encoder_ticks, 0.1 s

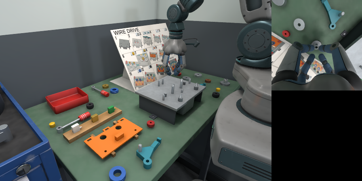R joints 67 -55 13 122 0 44 -86, 440 -217 70, 0 0 -100, 27 96 0, 26, tips 0 -23 157, 22 0 156, 0 22 156, -22 0 156. Torso joints 573. Base. Camera 133 524 364, 52 -72 -45, -82 -58 -1
2810,1420,2200,3441,2045,2551,1070,26,0,-23,157,22,0,156,0,22,156,-22,0,156,573,0,0,2048

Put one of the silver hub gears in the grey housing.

2810,1420,2202,3443,2046,2545,1069,30,0,-25,157,25,0,157,0,25,157,-25,0,157,573,0,0,2048
